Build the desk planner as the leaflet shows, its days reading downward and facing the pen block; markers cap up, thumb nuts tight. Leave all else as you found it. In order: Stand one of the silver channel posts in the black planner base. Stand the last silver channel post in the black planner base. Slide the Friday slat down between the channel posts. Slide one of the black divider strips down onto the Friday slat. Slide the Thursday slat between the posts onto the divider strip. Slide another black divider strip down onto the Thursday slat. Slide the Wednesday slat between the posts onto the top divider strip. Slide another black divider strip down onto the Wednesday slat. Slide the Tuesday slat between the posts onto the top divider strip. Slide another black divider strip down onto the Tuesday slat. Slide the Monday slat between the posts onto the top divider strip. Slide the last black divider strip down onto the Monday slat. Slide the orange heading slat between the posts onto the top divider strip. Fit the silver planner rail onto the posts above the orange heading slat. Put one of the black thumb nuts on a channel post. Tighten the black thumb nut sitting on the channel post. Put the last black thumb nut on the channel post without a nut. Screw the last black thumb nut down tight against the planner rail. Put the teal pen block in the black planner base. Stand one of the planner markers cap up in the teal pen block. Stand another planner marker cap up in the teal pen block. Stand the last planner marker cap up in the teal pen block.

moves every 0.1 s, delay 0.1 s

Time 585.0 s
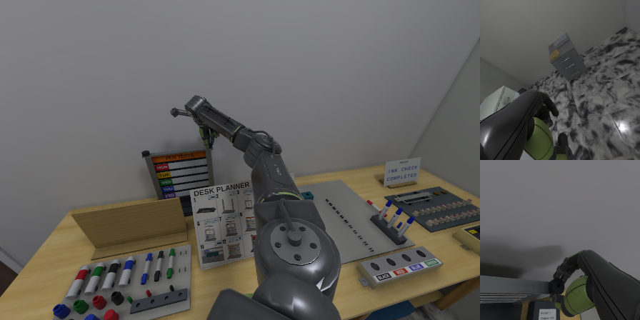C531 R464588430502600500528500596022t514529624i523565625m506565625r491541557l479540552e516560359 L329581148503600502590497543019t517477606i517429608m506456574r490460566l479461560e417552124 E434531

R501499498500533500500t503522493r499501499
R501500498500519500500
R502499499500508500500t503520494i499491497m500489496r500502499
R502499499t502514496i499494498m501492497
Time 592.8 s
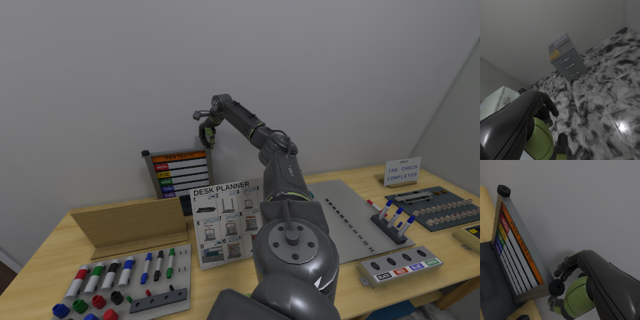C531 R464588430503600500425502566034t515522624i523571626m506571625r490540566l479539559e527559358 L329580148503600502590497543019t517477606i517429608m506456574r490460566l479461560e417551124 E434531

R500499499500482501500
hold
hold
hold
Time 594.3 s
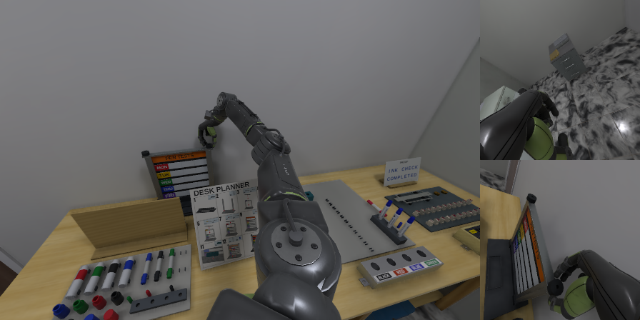C531 R464588430503600500412503548030t515524625i524568626m506569625r490540566l478539560e522558359 L329581148503600502590497543019t517477606i517429608m506456574r490460566l479461560e418551124 E434531

Ri500498500m500499500
Rt501511497i499494498m500496498r500500499l501500499
Rt502521494i499489497m500492497r500500497l501500497
Rt503528490i498485495m499488495
Rr500500497l501500497
R501498499500503500500t503525492r500500497l501501497
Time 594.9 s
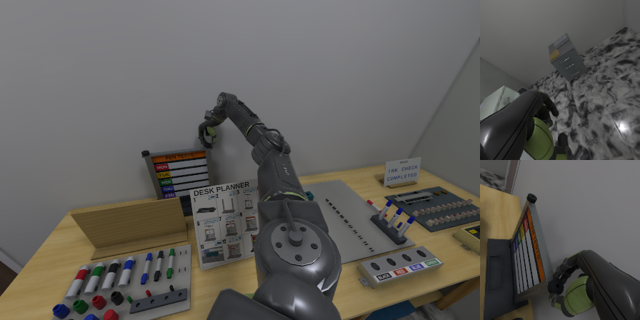C531 R464588430503600500412503548022t515528624i524565626m506565624r490540564l479539557e522558359 L329581148503600502590497543019t517477606i517429608m506456574r490460566l479461560e418551124 E434531

R500498499500511500500t503519494i498487496m500491497
R501499498501522500500t503518495i498488497m500492498r500500497l500500498
R501499498501533500500t502516495i498490497m500494498r500501497l500500498
R501499499501542500500t502514496i498491497l500500498
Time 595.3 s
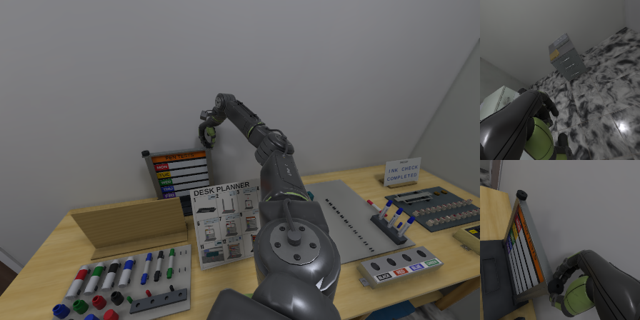C531 R464588430503600500422502562022t514528624i524565626m506564625r490540560l479540554e526559358 L329581148503600502590497543019t517477606i517429608m506456574r490460566l479461560e418551124 E434531

R500499499500548501500t502513497m500495498r500501498l500501498
R499499499501551501500t502514496r500501498
R499499500501552500500t503518495i499490497m500493497l500501499
R500499500501551500500t504522494i499488497m500492497r499501499l500501499e459496501 Le500500501
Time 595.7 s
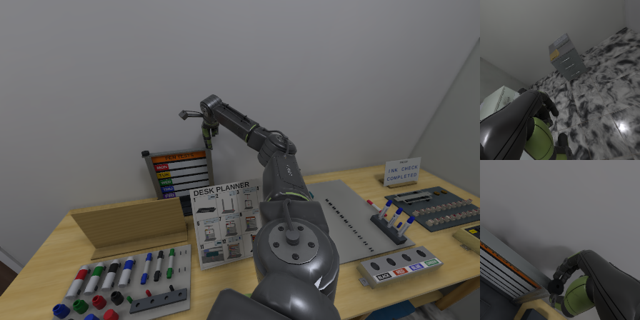C531 R464588430502600500479501598022t514527624i524565625m506564625r490541557l479540552e525560359 L329581148502600502590497543019t517477606i517429608m506456574r490460566l479461560e417551124 E434531

R500499500501550500500t504523493m500491497r499501499
R501499499500545500500t504522493i498488496
R501499499500533500500t503520494m499492497r500501499
R501499499500520500500t503517495i497489496m499493497
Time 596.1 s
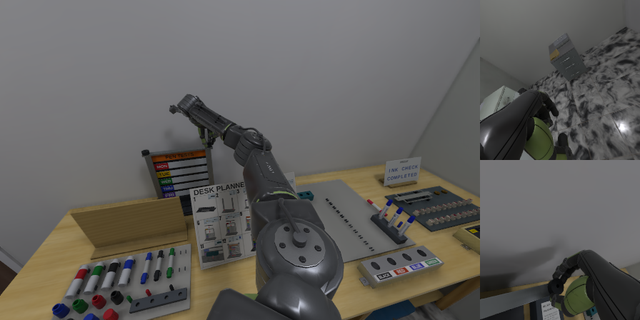C531 R464587431502600500550499587022t514528624i525565626m507564625r490542556l478541551e507557358 L329580148503600502590497543019t517477606i517429608m506456574r490460566l479461560e418551124 E434531

R501499498500510500500t504516496i498490497
Rt503511497i498492498m500496498
Rt503512497
hold
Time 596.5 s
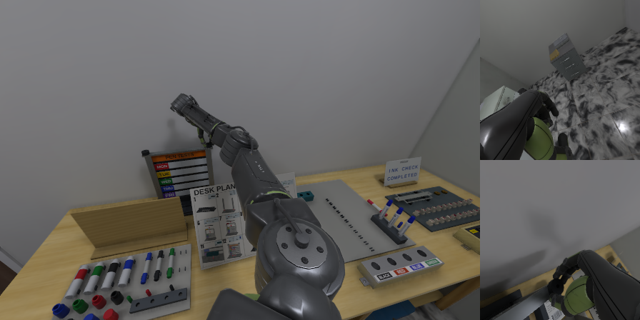C531 R464587430502600500565499576022t515528624i524565626m506564625r490543556l478541551e500556357 L329580148503600502590497543019t517477606i517429608m506456574r490460566l479461560e418551124 E434531

Rt502508498i499494498m500497499
Rt500502500i500499500m500499500
Rt500498500i500501500m500501500
Rt500496500i500503500m500504500
Rt500495500i500506500m500506500r500500501l500500501
Rr500500503l500499503
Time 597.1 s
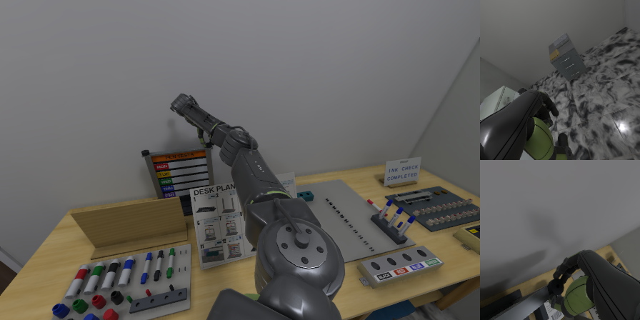C531 R464587430502600500565499576027t514525624i524567626m506566625r490543556l478541551e499556357 L329580148503600502590497543019t517477606i517429608m506456574r490460566l479461560e418551124 E434531

Rt500499500r500499504
Ri500500499r500498506l501498506
R502499500500498500500r500499504l500500504
R502499500500491500500r500501503l500500503
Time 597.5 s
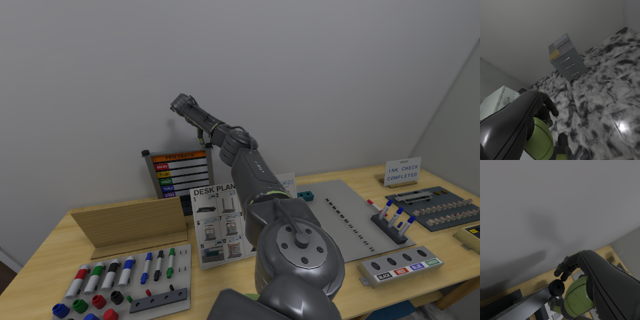C531 R464587430502600500565499576034t514522624i524572626m506571625r490541560l478540555e499556357 L329580148503600502590497543019t517477606i517429608m506456574r490460566l479461560e418551124 E434531

R501499499500480500500r500500502l500500502
R501499499499466500500r500500502
R502499499499456500500
R502498499499451501500r500500501l501500501e545501502
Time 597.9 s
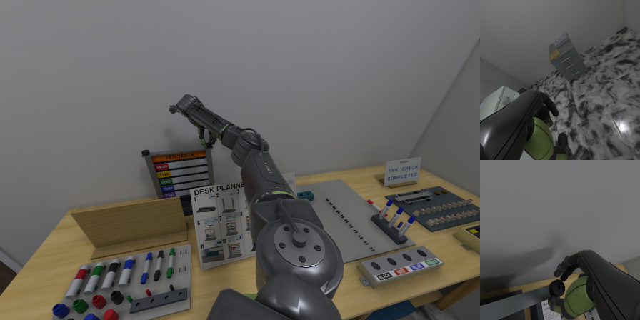C531 R464587430503600500540499592034t515522624i524571625m506571625r490541564l478540558e510558359 L330580148503600502590497543019t517477606i517429608m506456574r490460566l479461560e418551124 E434531

R501498498499449501500r500499501
R500498498499449501500
R500499499499449501500r500499501
R501498500499452501500
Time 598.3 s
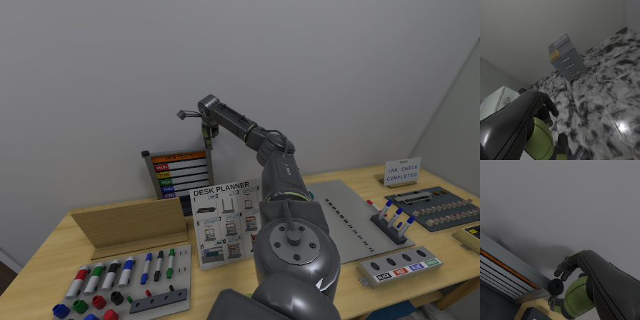C531 R464588430503600499466502594034t515522624i524571625m506571625r490540565l479540559e526559359 L329581148502600502590497543019t517477606i517429608m506456574r490460566l479461560e417551124 E434531

R501498500500456501500l500499500
R500498500500467501500
R500499499500479501500
R501499498500490500500
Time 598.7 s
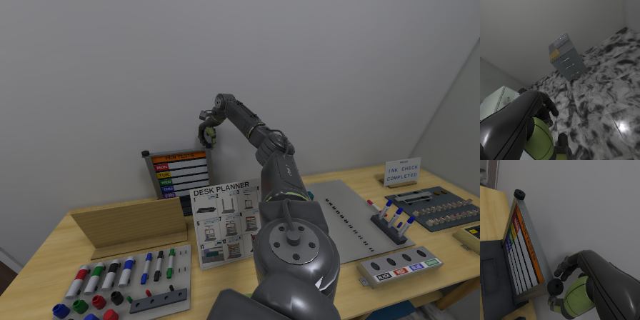C531 R464588430503600500417502556034t515522624i524571625m506571625r490540566l479539559e524559359 L329581148503600502590497543019t517477606i517429608m506456574r490460566l479461560e417551124 E434531

hold
hold
hold
Rt500505500i500496500m501496500
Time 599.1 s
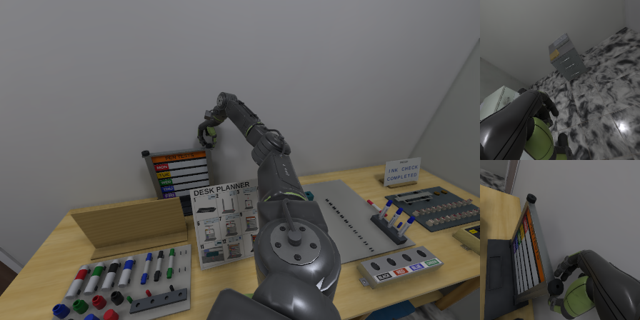C531 R464588430503600500412502548034t515522624i524571625m506571625r490540566l479539559e522559359 L329581148502600502590497543019t517477606i517429608m506456574r490460566l479461560e418551124 E434531

hold
Rt500505500i500496500m500496500
Rt500505500i500496500m500495500
Rt501501500i500501500m499500500
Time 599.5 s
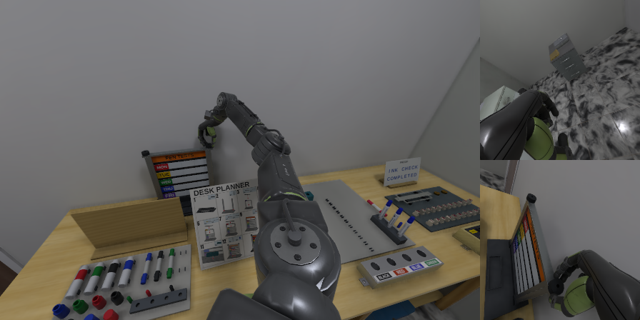C531 R464588430503600500413503549026t514526625i524567625m506567625r490540566l479539559e522559359 L329581148502600502590497543019t517477606i517429608m506456574r490460566l479461560e418551124 E434531

Rt501513497i499496499m500495498r500500499l500501499
Rt503524492i498490497m499490496r500500497l501500497
Rt503530488i498486496m500486494l501501497
R500498499500501501500r500500497
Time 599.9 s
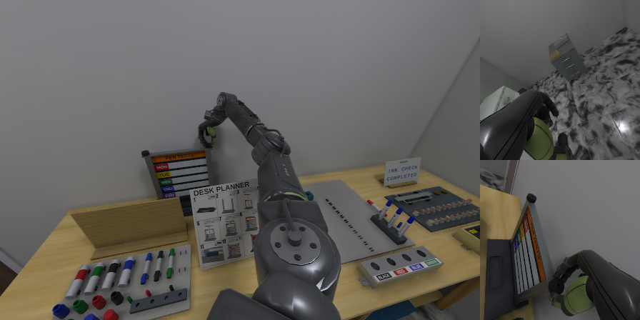C531 R464588430503600500413503549022t515529624i524566625m506566625r490540564l479539557e522559359 L329581148502600502590497543019t517477606i517429608m506456574r490460566l479461560e418551124 E434531

R500498499501508500500t503529489i498484495m500485494r500500497l501500498
R501498499501518500500t503528489r500500497l500500498
R501498499500530500500i498485495r500500497l500500498
R501499498500539500500t504525491i498488497m499486495r500500497l500500498
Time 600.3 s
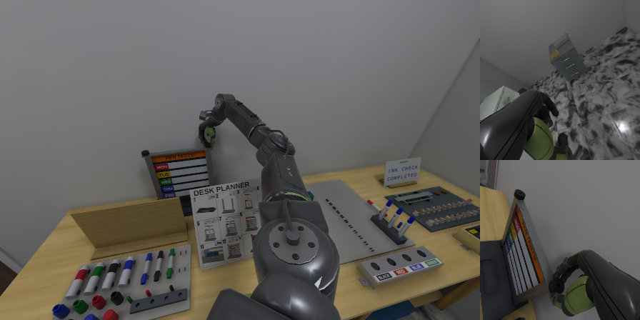C531 R464588430503600500424502565021t513530624i524565625m507566625r490540561l479540555e526559359 L329581148503600502590497543019t517477606i517429608m506456574r490460566l479461560e418551124 E434531

R500499498501546500500t505523492i498489497m499487496l500501498e501497500 Le499501501
R500499499501550500500t505522492m499488495r500501498l500501498
R500499500501551500500t504520493i498490497m500489496
R500499500501552500500t503519494i498491497m500490496r500501499l500501499
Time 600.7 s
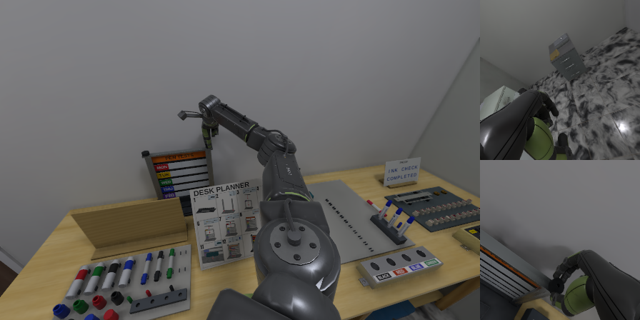C531 R464588430503600500483500598021t514529624i524566625m506566625r490540558l479541552e526559359 L329581148502600502590497543019t517477606i517429608m506456574r490460566l479461560e417551124 E434531

R500499500501551500500t503518494r499501499l500501499
R501499500500548500500t503519494
R501499499500537500500t504520494r500501499
R502499498500525500500t504522493i498490497m499489496r500502499
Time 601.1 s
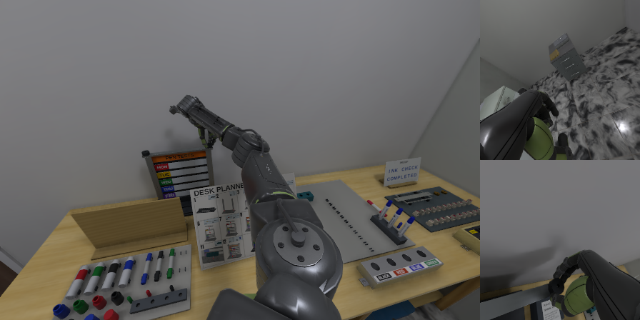C531 R464588430502600500552499585022t514529624i524565625m507566625r490541557l478542551e508558358 L329581148503600502590497543019t517477606i517429608m506456574r490460566l479461560e418551124 E434531

R502499498500512500500t504523492
hold
hold
hold
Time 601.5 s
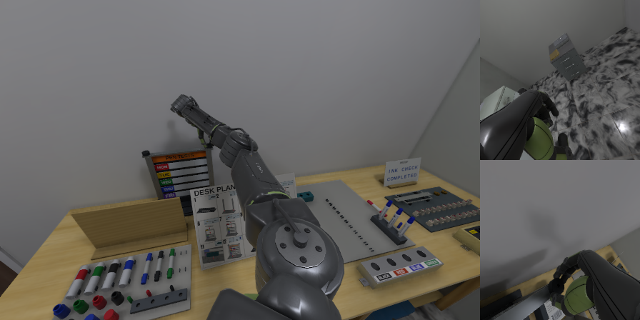C531 R464588430502600500565499576022t514529624i524565625m506566625r490543556l478542551e499557357 L330581148503600502590497543019t517477606i517429608m506456574r490460566l479461560e418551124 E434531

Rt503519494i499491497m500491496
Rt501507498i500497499m500496499
Rt500499500i500501500m500501500
Rt500497500i500503500m500503500
Rt500496500i500505500m500505500
hold
Rt500498500i500501500m500502500
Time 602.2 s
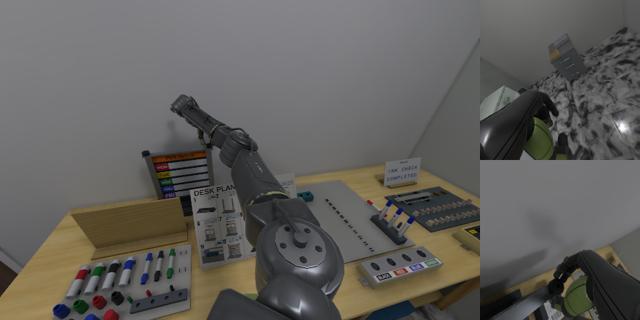C531 R464588430502600500565499576028t514525624i524569625m506569625r490543556l478542551e499557357 L329581148503600502590497543019t517477606i517429608m506456574r490460566l479461560e418551124 E434531

Rt501498500r500499504l501498502
Ri499500500l501497503
R501499499500494500500i500501500r500497504l500498505
R501499499500484500500r500499505
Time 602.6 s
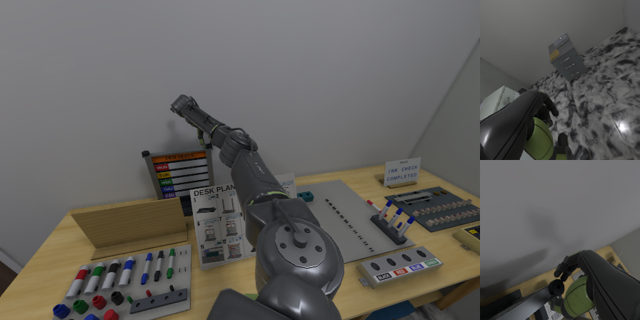C531 R464588430502600500565499576032t515523624i524570625m506571625r490542559l479540553e499557357 L329581148503600502590497543019t517477606i517429608m506456574r490460566l479461560e418551124 E434531

R502499499500471500500r500499505l500500503e538504507
R502498499499459500500r500500504
R502499499499452500500l501500502
R501498499499449501500r500500501
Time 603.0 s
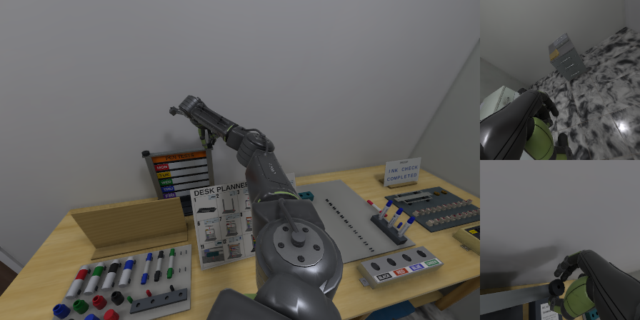C531 R464588430503600500529499596033t515523624i524571625m506571625r490540565l478539557e514558359 L330581148503600502590497543019t517477606i517429608m506456574r490460566l479461560e418551124 E434531

R501498499499448501500r500500501l500500502
R500498499499449501500
R500498499499451501500l500500501
R501498500499454501500
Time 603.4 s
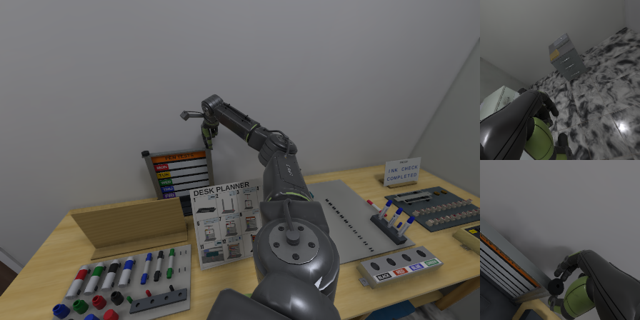C531 R464588430503600500455502589033t515523624i524571625m506571625r490540566l478539559e527559359 L329581148502600502590497543019t517477606i517429608m506456574r490460566l479461560e417551124 E434531

R501498500500464501500
R501498499501476501500
R501499498500486501500
R501499499500495500500
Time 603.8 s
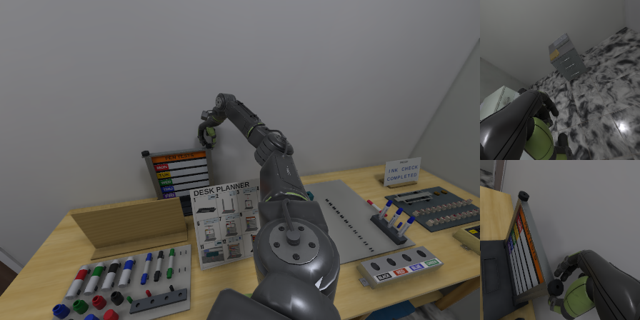C531 R464588430502600500415502553033t515523624i524571625m506571625r490540566l478539560e524559359 L329581148503600502590497543019t517477606i517429608m506456574r490460566l479461560e417551124 E434531

hold
hold
Rt500503500i500498500m500497500
Rt500504500i500496500m500495500
Rt500504500
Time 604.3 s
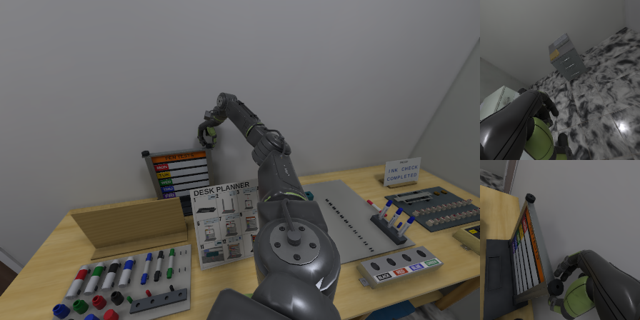C531 R464588430502600500413502549032t515523624i524571625m506570625r490540566l478539560e522559359 L329581148503600502590497543019t517477606i517429608m506456574r490460566l479461560e418551124 E434531

Rt500504500i500496500m501495500
Rt500499500i500497500
Rt500502499i499500500m500499499
Rt501515496i499496499m499494497r500500498l501500498
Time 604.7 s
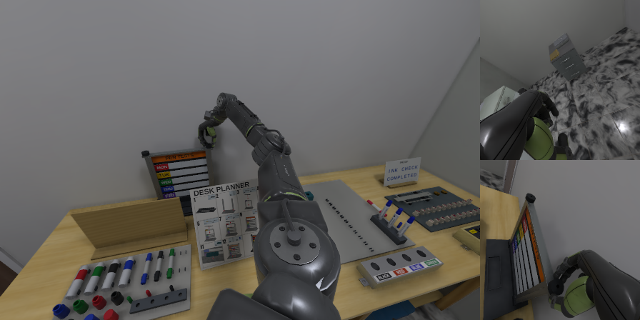C531 R464588430502600500413502549026t515525624i524566625m507566626r490540566l478539560e522559359 L329581148502600502590497543019t517477606i517429608m506456574r490460566l479461560e418551124 E434531

Rt503527492i498490497m499489495r500500497
Rt503530489i498487496m499486494l501500497
R501498498500506500500i498486496r500500497
R501498499500515500500i498485495m500484493r500500497l501500497
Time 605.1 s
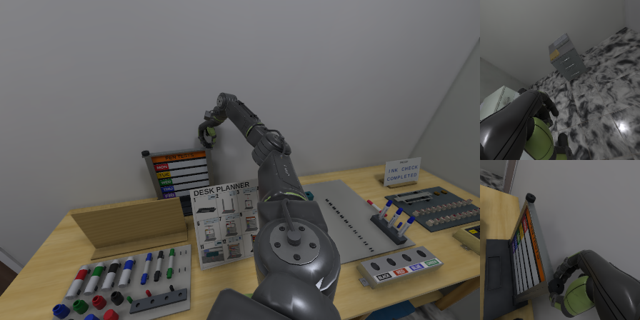C531 R464588430502600500413502549022t515529624i523566625m506566625r490540564l479539557e523559359 L329581148503600502590497543019t517477606i517429608m506456574r490460566l479461560e417551124 E434531

R501498499501527500500r500500497
R501498499501538500500t503527490m500484494r500500497l500501498
R501498499501546500500t502520494i499490498m499488496r500500497l500500498e503498500
R500499499500550500500t503522493i499489497m499487495l500501498
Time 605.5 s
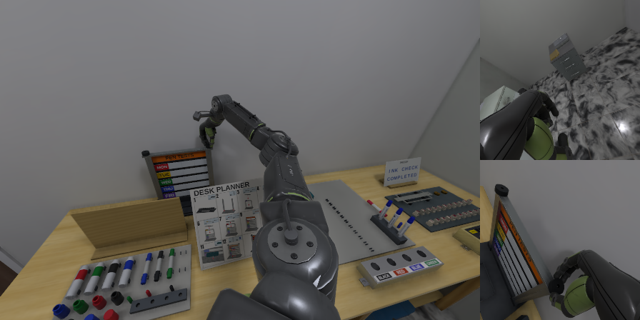C531 R464588430503600500438502578022t515529624i523565625m506566625r490540560l479539554e528559358 L329581148503600502590497543019t517477606i517429608m506456574r490460566l479461560e418551124 E434531

R500499499501551501500t503523492r500501498l500501498
R500499500501551500500
R500499500501551500500t503521493i498490497m500488495l500501499
R501499500501549500500t503520494r499501499l500501499e448493497 Le500500501
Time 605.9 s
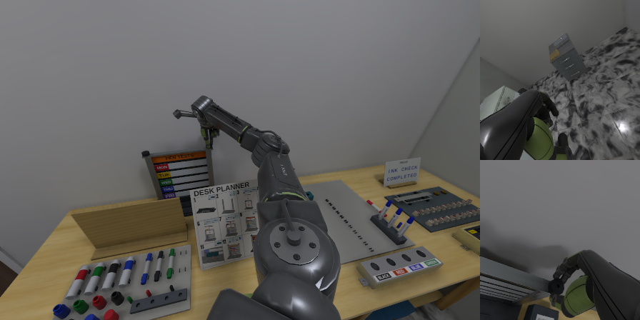C531 R464588430502600500508500600022t514528624i524565625m506565625r490541558l479540552e519560359 L329581148502600502590497543019t517477606i517429608m506456574r490460566l479461560e417551124 E434531

R501499499500539500500
R501499498500527500500
R501499499500514500500i499491497m500489496r500501499
R502499499500505500500
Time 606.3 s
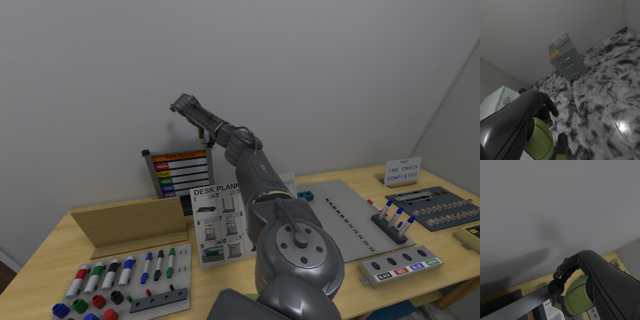C531 R464587430502600500562499579022t514528624i524565625m506565625r490541557l478541551e502556357 L329580148503600502590497543019t517477606i517429608m506456574r490460566l479461560e418550124 E434531

R502499499t504522493m500488495r500502499
hold
Rt504520494m500489496
Rt502509498i499496499m500495498r500499500
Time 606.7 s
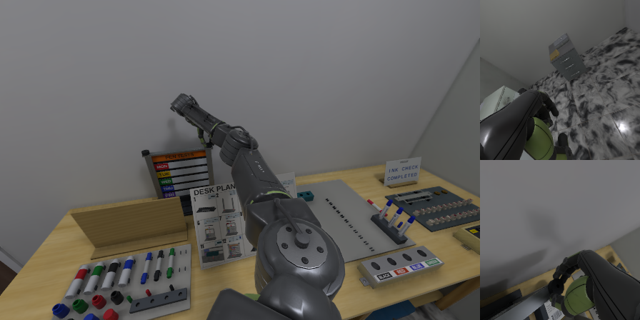C531 R464587430502600500565499576022t514528624i524565625m506565625r490543556l478541551e500555357 L329580148502600502590497543019t517477606i517429608m506456574r490460566l479461560e418550124 E434531

Rt500499500i500501500m500501500
Rt500498500i500503500m500503500
Rt500496500i500505500m500504500
Rt500496500m500504500
Rt500497500i500502500
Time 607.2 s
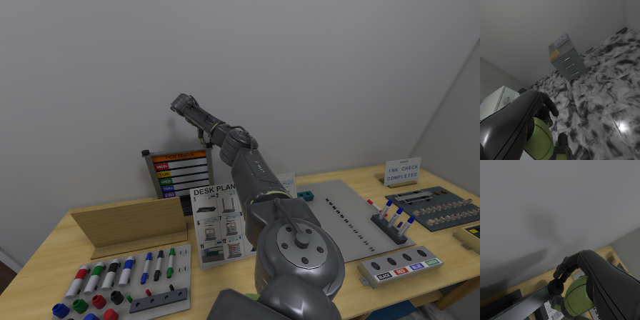C531 R464587430502600500565499576028t514525624i524568625m507568625r490542556l478541551e499555357 L329580148503600502590497543019t517477606i517429608m506456574r490460566l479461560e418550124 E434531

Ri500501500r500499502l501498502
Rt501500500r500498506l500498505
R501499499500495500500i499501500r500500505l500499504
R501499499500487500500r500499503l500500503
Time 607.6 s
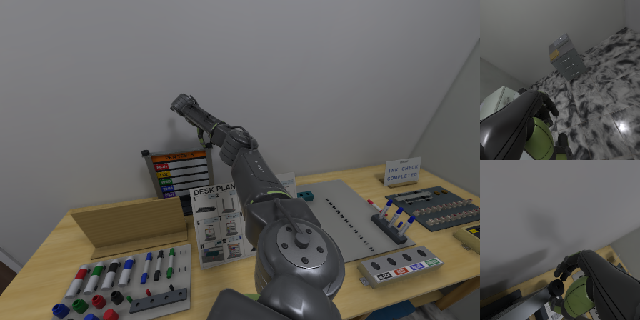C531 R464587430502600500565499576033t514522624i524570625m507571626r490541559l479540553e499555357 L329580148503600502590497543019t517477606i517429608m506456574r490460566l479461560e418550124 E434531

R502499499500474500500r500500502l500501503
R502498499499460500500r500500502
R502498499499453500500r500500502l500500502
R501498499499450501500r500500502e543500500
